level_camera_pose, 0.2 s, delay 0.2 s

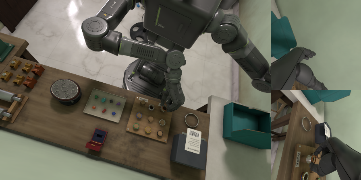R 196 623 182, -36 86 -36, 67 -3 -74, 12, tips 15 27 124, 15 65 125, 6 44 69, -10 41 62, -21 40 55. L 423 307 141, -86 -10 -50, -43 -38 82, 96, tips 15 12 123, 21 -106 124, 4 -106 125, -13 -107 122, -28 -104 102. Camera 685, 9 92 38, 100 -9 0
R549656296464586464567497426012t500500500i500500500m500500500r500500500l500500500 L606577285414490450457462582096t500500500i500500500m500500500r500500500l500500500

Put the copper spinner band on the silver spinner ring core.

R549656295464586464567497426000t500504499i500497499
